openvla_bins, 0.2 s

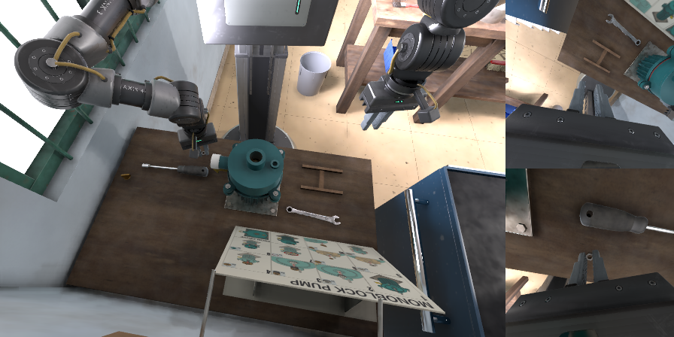R -171 -57 834, -1 45 89, -96 25 -14, 12. L 290 -109 592, -2 45 89, -99 10 -7, 18. Base. Camera 758, 1 -45 -89

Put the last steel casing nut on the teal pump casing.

139 119 102 128 125 121 0 128 128 128 128 128 128 42 128 128 128
